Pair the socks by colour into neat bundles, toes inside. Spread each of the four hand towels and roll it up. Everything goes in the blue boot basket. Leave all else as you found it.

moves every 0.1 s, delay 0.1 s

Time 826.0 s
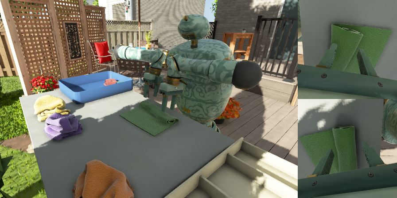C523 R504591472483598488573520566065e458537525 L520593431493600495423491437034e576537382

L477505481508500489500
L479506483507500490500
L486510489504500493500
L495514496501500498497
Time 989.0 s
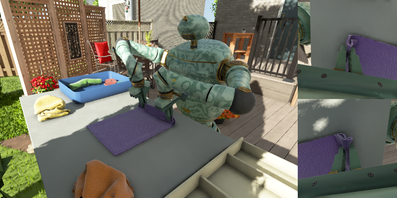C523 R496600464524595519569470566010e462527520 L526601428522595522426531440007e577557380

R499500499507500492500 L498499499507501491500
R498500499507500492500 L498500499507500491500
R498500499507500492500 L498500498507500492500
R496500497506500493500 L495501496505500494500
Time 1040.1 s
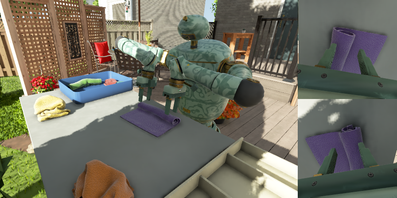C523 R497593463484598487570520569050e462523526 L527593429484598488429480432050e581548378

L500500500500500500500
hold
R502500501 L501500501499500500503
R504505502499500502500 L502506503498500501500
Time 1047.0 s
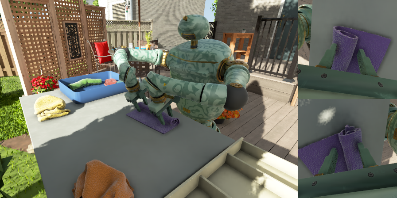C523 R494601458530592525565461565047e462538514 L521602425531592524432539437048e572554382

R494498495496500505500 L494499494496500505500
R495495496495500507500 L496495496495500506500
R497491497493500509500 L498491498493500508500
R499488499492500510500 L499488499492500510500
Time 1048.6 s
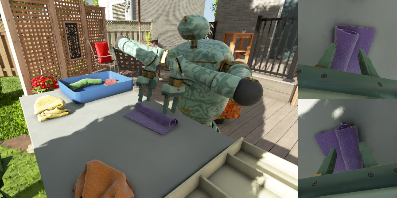C523 R496592459484598487570520569051e462524523 L523593427484598487428479434051e580548379

R502512502498499504500 L503512503499500501500
R504522502496499506500 L504523504498500502500
R504521501 L503523503498500502500
R502516501499500501500 L501516502
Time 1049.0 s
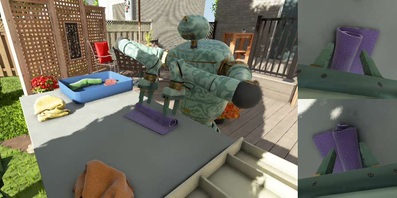C523 R497599460479596484568527568054e462527520 L524600428482597485429476434061e580554379

R500513501 L501513501
R500512501500500500494 L500512500500500500493
R500507500499500501500 L499507499499500501500
R499502499499500502489 L499502499499500502493
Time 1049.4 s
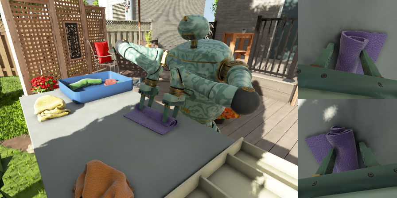C523 R497604460478596483568528568048e462530519 L524605428481597484429475434054e580557379

R497500499499500503500 L498500499498500502500
R497500499498500503493 L498501498498500502490
R497501499498500502500 L497501498498500502490
R498500499499501502494 L498500498499500502495
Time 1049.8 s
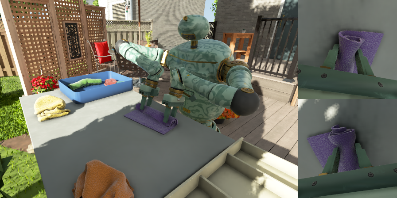C523 R496604459474595480566532567036e462529519 L523605427477596481430471435038e580558379

R498500499499501502500 L498500498499500502500
R498500499499500501494 L498500498499500501492
R497500499499500501500 L498500498499500501500
R497500499499500502493 L498500498499500501492
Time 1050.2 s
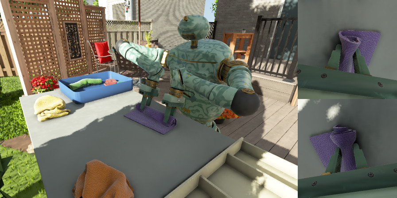C523 R496604458472594478566535566027e462529519 L522605426475595480431468436027e581558379

R498499499 L498500497499500501500
R498500499500500501500 L498500497
hold
L499501499499500500500
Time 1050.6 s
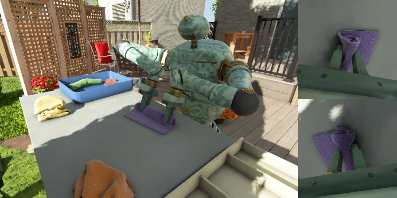C523 R495604458471593477565537566023e462528518 L522604426474594479431466436022e581558379

R499500500500500500490 L499501499499500500492
R499500500500500500490
R499501500500500500496 L500501498
R499501500500500500491 L500501498500500500490
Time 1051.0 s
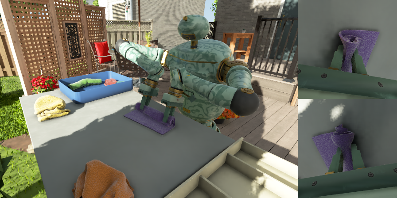C523 R495603458471593477565537566019e462528519 L521604426473594478431466436019e580558379

hold
R499500500 L500501498
hold
R499501500
hold
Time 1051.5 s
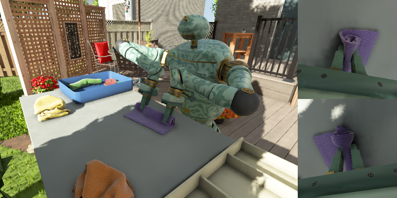C523 R494603458471593477565537566017e462528519 L521604425473594479431466436017e581558379

hold
R501500501504501497500 L502500499503499496500
R503499501507501492500 L504499500506499492500
R503498502508500490500 L505498501507500490500
R503497503508500490500e499500503 L505497502507500490500e499498500
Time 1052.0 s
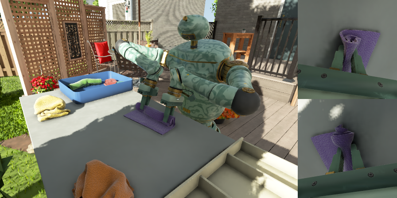C523 R495603458478596483568528568017e462529519 L522604425480597484429475434017e581556379

R503496503509501490500 L505496503508499490500
R503494502509500489500 L504495502509500489500
R503493502509500488500 L504493501509500489500
R503494502509500488500 L504492501509500489500
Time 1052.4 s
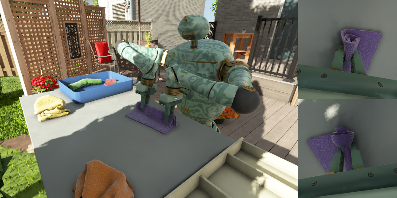C523 R497601458493600495571508570017e461530520 L523602426496600496427494432016e580554379

R503494502509500489500 L504493502509500489500
R502493502509500489500 L503493502509500488500
R501495501509500489500 L502495501509500488500
R501498501510500489500 L502498500509500489500
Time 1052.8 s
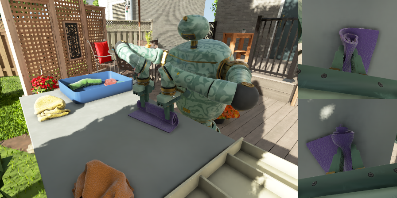C523 R497598459511599509570486570017e461532518 L525599427512599509427515433016e578552380

R501499501510500489500 L502499499509500489500
R501499500509500489500 L501498500509500489500
R500498500509500489500 L501498500508500489500
R500499500509500489500 L501499500508500489500
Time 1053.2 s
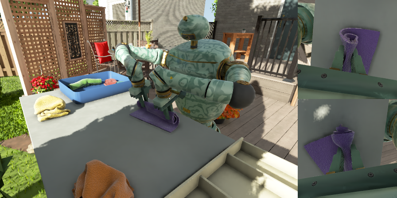C523 R498598459527594522566465566016e463535514 L525598427528593522431535436016e575551381

R499503500508500489500 L500502499509500489500
R497506499507500490500 L498506498508500491500e490486505
R494506496505500494500 L496507496504500495500e493483504
R492504495 L495504495501500498500e495494503
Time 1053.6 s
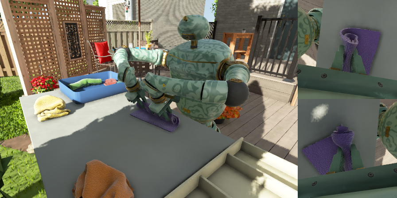C523 R496599458541585533560448561016e464539509 L524600426541586532438552441016e570547383

R493503495 L497502497
R495503497 L498502498
R496503498 L498502498
R496502497500500501510 L498502498500500500510
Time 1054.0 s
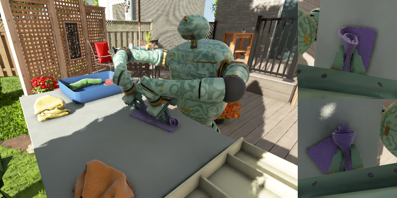C523 R494600455542585533559447561016e465540508 L522601425541585532438552442016e569547384

R495501496498500503509 L498502497498500502508
R494501496496500505514 L496501496496500504524
R494500496495500506500 L495500496496500505500
R494500496496500506514 L494501496496500505528
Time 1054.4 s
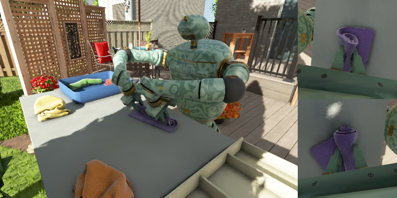C523 R492601454537588530562452562041e465539508 L521602423538588529436548440016e570548384

R494500495497500504500 L494501495497500503500
R494499494498500502503 L494499494498500502505
R493498494 L494498494
R493498494499500502500 L494498494499500501500
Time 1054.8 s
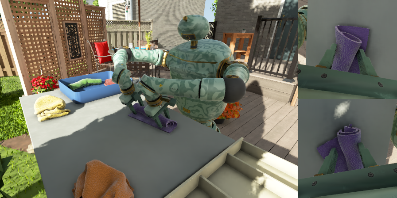C523 R489601451533590527564457564048e466538507 L518602420534590526434543438048e569547384

R492499493498499503500 L494498494498500502500
R490499492497500504505 L493499494497500504504
R490499491497500504500 L493499494497500505500
R491499492497500504500 L494499494497500504500
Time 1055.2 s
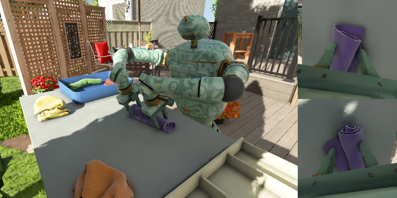C523 R485601448529593524566462565053e467537505 L515602418530592523432538437052e569547384

R495500495
R498500499499500501500 L499500500499500501500
hold
hold
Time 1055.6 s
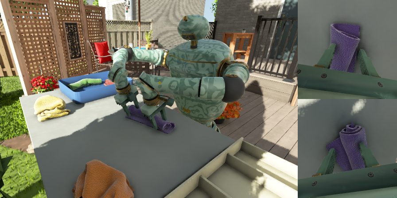C523 R483601446527594522566466566053e467537505 L513602417527594521431535436052e569547384

R496499497499500501500 L498499498499500501500
R492499493498500502500 L496498496498500503500
R491499492497500503500 L495498496498500503500
R491499492497500503500 L495498496498500503500
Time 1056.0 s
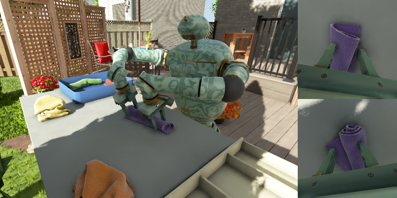C523 R480601444525595520567468567053e468537504 L512601415525595520431532435052e569547384

R491499492498500503500 L495499496
R492500492498500503500 L495499496499500502500
R492500492497500504500 L495499496498500502500
R492498492496500504505 L496497496497500503504
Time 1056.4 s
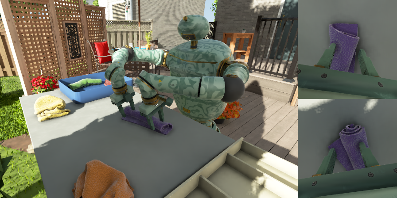C523 R476600440521596517568473568053e469537502 L509601413522596518430528435052e568547384

R493488493494500507500 L496488496494500507500
R497478494492500510512 L498479495491500512500
R506479496494499508500 L507476493494500511500
R515485497496499505508 L516478489498499509496
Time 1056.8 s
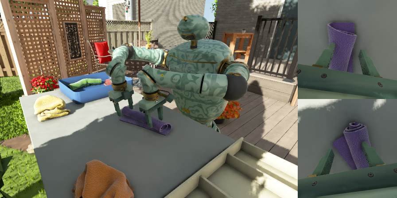C523 R474594437510599508570488570065e469531505 L508595411510599508427513433056e574543382

R519490497497499503500 L519482487500499507500
R519490497498500503507 L519481488500500507496
R519490498498500503500 L519480489500500507500
R520491497498499502505 L519481489500500506500
